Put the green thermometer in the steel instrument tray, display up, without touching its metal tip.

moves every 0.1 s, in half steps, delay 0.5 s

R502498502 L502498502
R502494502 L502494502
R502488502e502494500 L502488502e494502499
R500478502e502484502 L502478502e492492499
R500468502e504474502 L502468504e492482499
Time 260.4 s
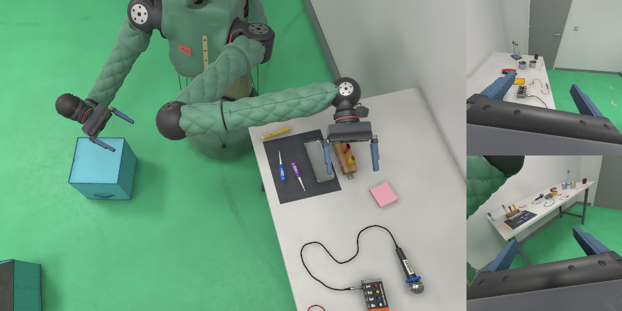C568 R388788384587525457456499410110e310880467 L567734331506524403400505495110e443746380

R502458504e504466500 L502460504e492474499
R502450502e502458498 L502452502e494468499
R502444502e499452494 L502446502e494464501
R502448502e502454496 L500450502e494466501
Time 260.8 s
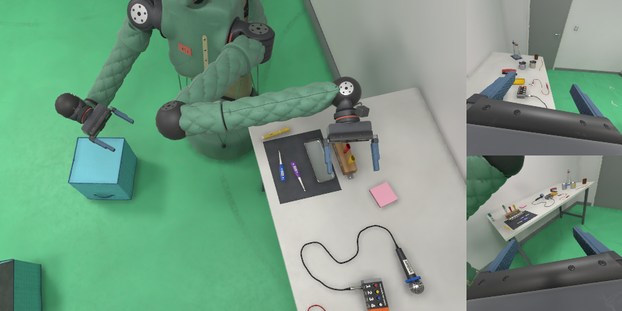C568 R388786384587525457456499410110e310879466 L567733330506524403400505495110e443745380

R502454502e502460500 L500454502e492468499
R500456502e504462502 L502456502e494470499
R500454502e502460500 L502454502e494468499
R502456502e504462502 L502458504e494470499
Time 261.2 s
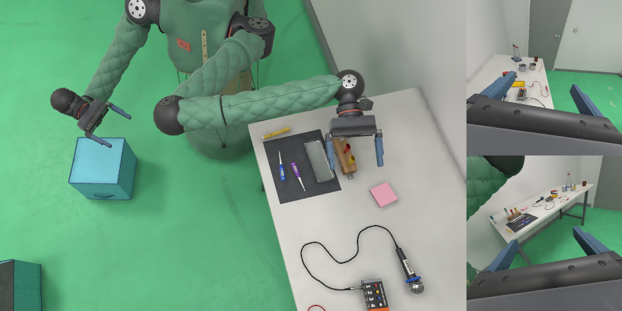C568 R388776384587525457456499410110e310868466 L567722330506524403400505495110e443735380

R502454502e504460500 L502456504e494468499
R502454502e502460500 L502456502e494470499
R502454502e502460500 L502456502e494470499
R502454502e504460500 L502454502e494470499
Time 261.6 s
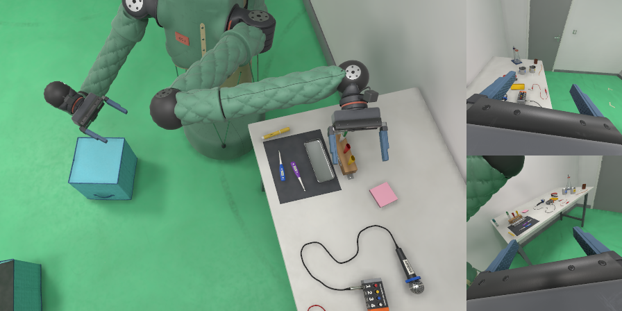C568 R388768384587525457456499410110e310861465 L567714330506524403400505495110e443728380

R502456502e504462502 L502456504e494470499
R500456502e502460500 L502456504e492470499
R500456502e502462500 L502456502e492470499
R502458502e504464502 L502458502e492472499
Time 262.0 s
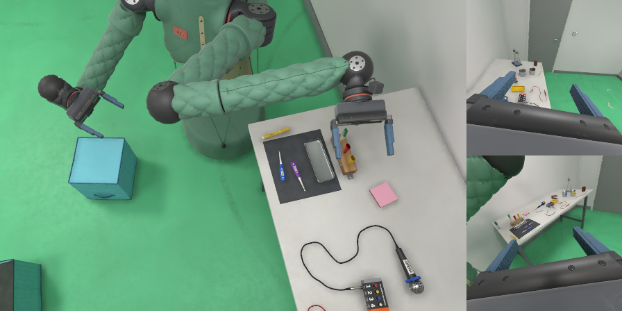C568 R388759384587525457456499410110e310852465 L567705330506524403400505495110e443719380

R502458502e504462502 L502458502e492472499
R502452502e504458498 L502454502e492470499
R502452504e504458498 L502454502e492470499
R502456504e504462500 L502456504e492470499
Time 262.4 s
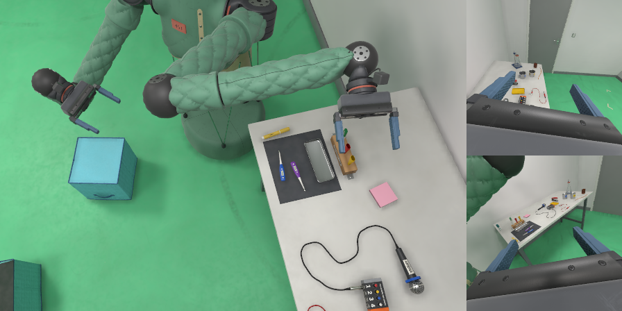C568 R388750384587525457456499410110e310843465 L567696331506524403400505495110e443710380

R500458502e504462502 L502458504e492472499
R500454502e502458500 L502454502e492470499
R502454502e502460500 L502456502e492470499
R502458502e504462500 L502458504e492472499
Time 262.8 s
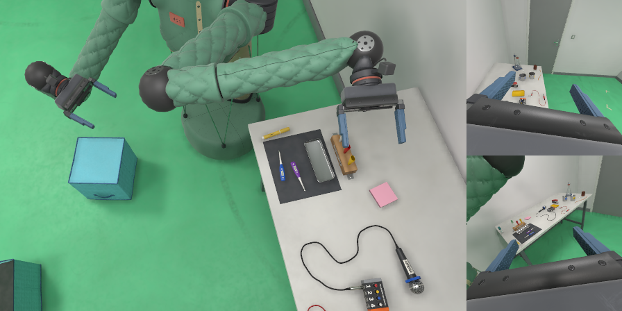C568 R388741384587525457456499410110e310835465 L567687330506524403400505495110e443701380

R502466502e506468503 L502466504e492476497
R502474502e507476505 L502474502e492484497
R502482502e506486503 L502484502e492496497
hold
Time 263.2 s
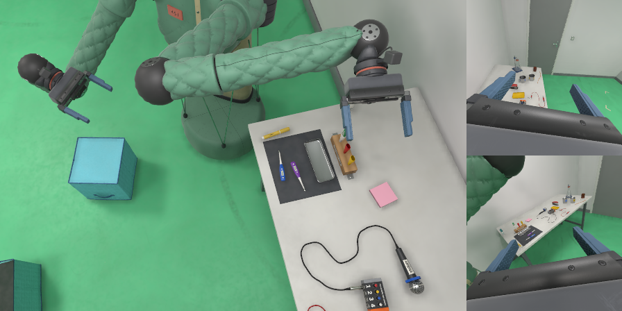C568 R388732384587525457456499410110e310826466 L567678330506524403400505495110e443692380

hold
hold
hold
R502496504
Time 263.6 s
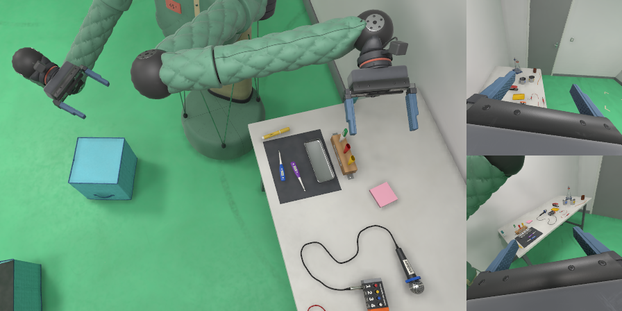C568 R388726384587525457456499410110e310818467 L567672331506524403400505495110e443684380

Le493520495
Le500540484
Le504554478
Le506558475
L502500502500500500460e506556477
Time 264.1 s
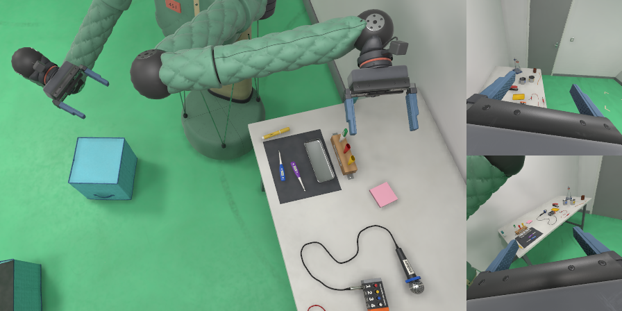C568 R388726384587525457456499410110e310818467 L567672330506524403400505495110e443684380

L501516506504502498460e497534490
L497534510509504493460e488528497
L494558517517508486460e491544491
L490580521524510482461
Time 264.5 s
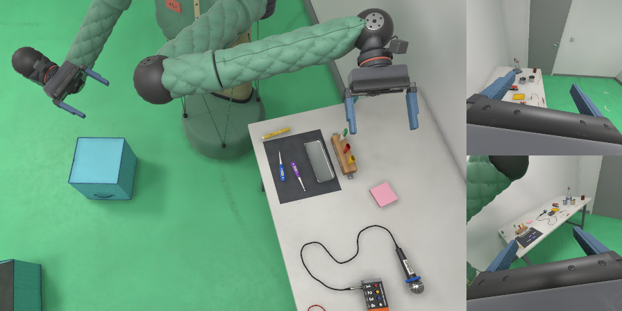C568 R388726384587525457456499410110e310818467 L567672331506524403400505495110e445691376

L492594523526510481500
L492602525528512481500
L495602531528512481500e504608478
L495592533528512481500e508616479
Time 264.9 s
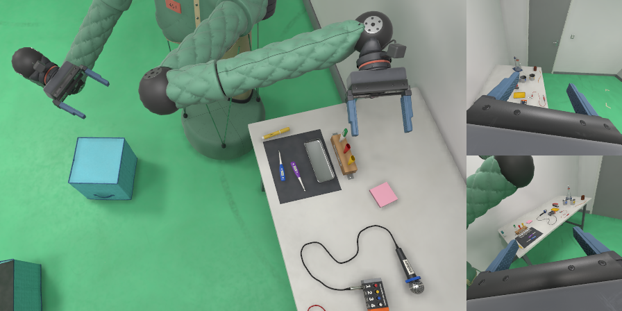C568 R388726384587525457456499410110e310818467 L567676331506527404400508496085e445694374

L497596534528512479500e507612487
L498598536528512479500e497610494
L498602540530512479500
L498600542530512479500
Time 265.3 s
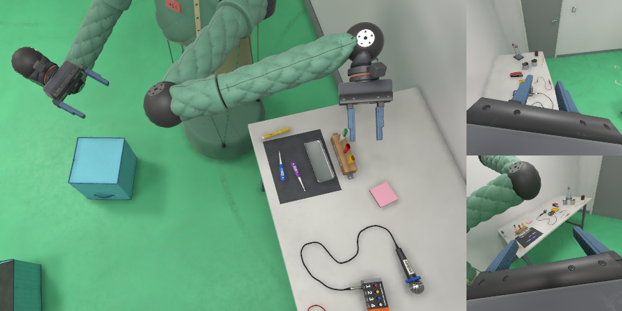C568 R388726384587525457456499410110e310818467 L564698336503546411403523508046e447713369

L502598542528512477500
L506600544528512475500
L510596541525512471500e497632526
L514590537521512470500e493632535
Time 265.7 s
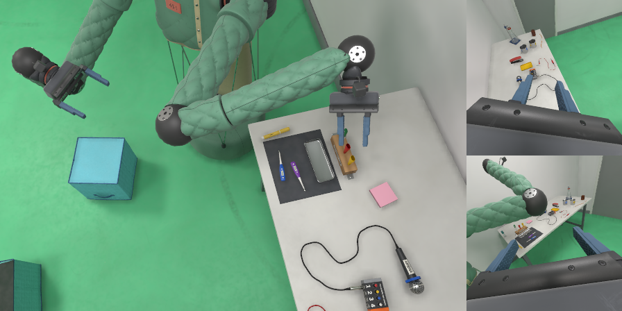C568 R388726384587525457456499410110e310818466 L563716342504560420408533520046e448729367

L519584534519510468500e492628543
L523578534517508466500e493624549
L525566532517506466500e495616553
L527560533519506468500e497612555
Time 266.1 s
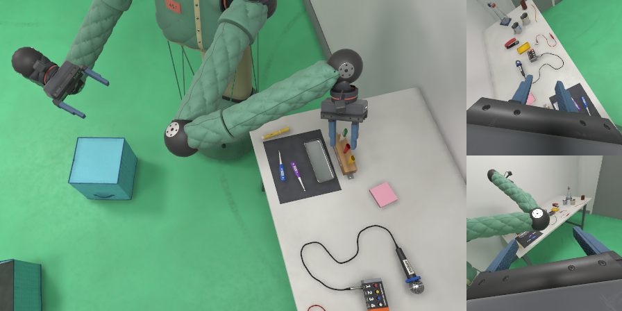C568 R388726384587525457456499410110e310818466 L563738351510574434417542536046e450752368

L530554535521504470500e502606556
L530552539523502470500
L528548541527500471500
L525546546530500475500
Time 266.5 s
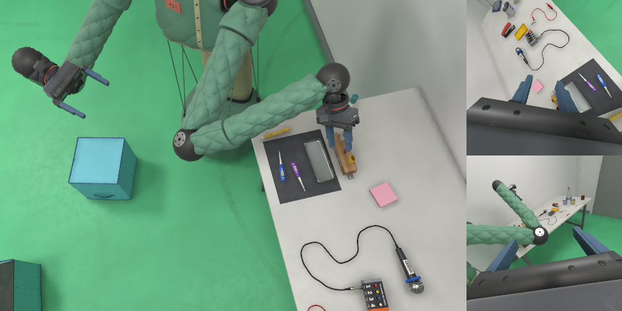C568 R388726384587525457456499410110e310818467 L567758359525579445433556550046e450784377

L523544548530502479500
L519546550532502481500
L515546551534502483500
L511548553537502486500e507572568
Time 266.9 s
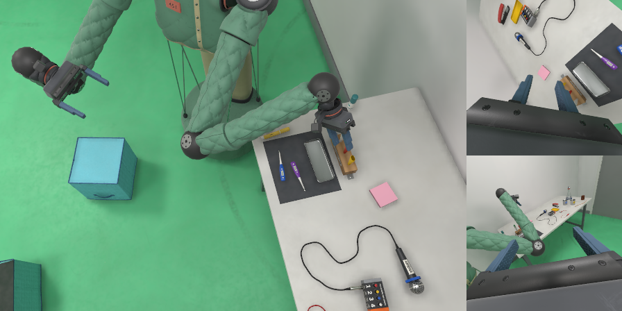C568 R388726384587525457456499410110e310818467 L573770366542580457448560561046e453805388

L507550554537502488500
L505554554537504492500
L503556552538506494500
L503558550538508496500
